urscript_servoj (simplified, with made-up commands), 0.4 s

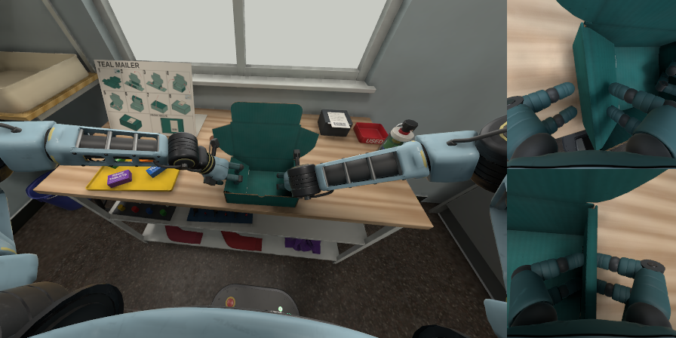R joints 104 28 -126 117 -132 68 8, 498 -108 22, 59 -9 -80, 6 -99 16, 5, tips 19 -14 108, 19 7 107, -19 4 105, -19 -19 108. L joints 109 53 -124 123 -105 42 -18, 462 119 51, 33 -34 -88, -9 -94 33, 39, tips 19 28 112, 19 -28 112, -19 -27 112, -19 29 113. Torso joints 604. Base. Head 6 50. Camera 126 7 520, 63 6 -77, 10 -100 0
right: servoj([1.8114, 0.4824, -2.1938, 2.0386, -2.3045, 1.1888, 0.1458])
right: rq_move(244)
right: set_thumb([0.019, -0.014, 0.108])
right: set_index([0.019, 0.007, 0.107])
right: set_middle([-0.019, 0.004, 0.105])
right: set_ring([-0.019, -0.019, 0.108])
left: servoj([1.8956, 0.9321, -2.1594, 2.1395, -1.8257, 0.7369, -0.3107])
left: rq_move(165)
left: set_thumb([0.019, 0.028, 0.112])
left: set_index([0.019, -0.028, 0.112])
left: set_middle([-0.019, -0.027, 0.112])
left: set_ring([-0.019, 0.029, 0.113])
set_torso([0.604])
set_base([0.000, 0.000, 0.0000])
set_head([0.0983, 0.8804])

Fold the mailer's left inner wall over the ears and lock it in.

right: servoj([1.7916, 0.4513, -2.2050, 2.0229, -2.3421, 1.2213, 0.1895])
right: rq_move(255)
right: set_thumb([0.019, -0.010, 0.106])
right: set_index([0.019, 0.002, 0.105])
right: set_middle([-0.019, 0.003, 0.105])
right: set_ring([-0.019, -0.017, 0.107])
left: servoj([1.8620, 0.7379, -2.1677, 2.1762, -2.2578, 1.0280, 0.1346])
left: rq_move(166)
